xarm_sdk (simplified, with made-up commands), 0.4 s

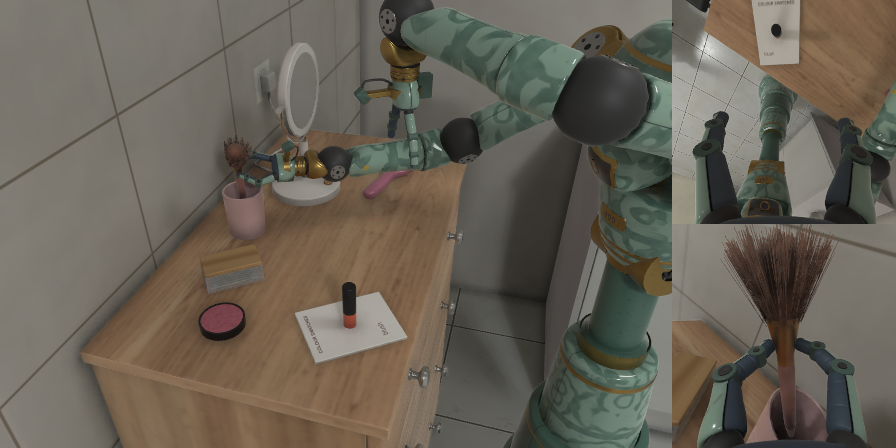R 627 -297 164, 100 2 9, -2 -88 48, 14, tips 0 -12 96, 0 13 96. L 411 -47 297, 0 0 -100, 0 -100 0, 83, tips 0 50 96, 0 -49 97. Camera 649 629 641, -17 -82 -55, -97 22 -3
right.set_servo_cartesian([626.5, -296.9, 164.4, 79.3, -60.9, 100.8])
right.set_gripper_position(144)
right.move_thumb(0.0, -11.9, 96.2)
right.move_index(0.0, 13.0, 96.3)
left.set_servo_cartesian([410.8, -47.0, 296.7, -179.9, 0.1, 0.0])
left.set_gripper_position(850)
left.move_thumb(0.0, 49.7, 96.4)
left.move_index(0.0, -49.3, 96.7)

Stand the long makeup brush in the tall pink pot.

right.set_servo_cartesian([626.8, -314.6, 120.8, 79.4, -60.9, 100.2])
right.set_gripper_position(1)
right.move_thumb(0.0, 0.3, 91.1)
right.move_index(0.0, -4.4, 88.7)
left.set_servo_cartesian([411.0, -47.3, 296.8, -179.9, 0.1, 0.0])
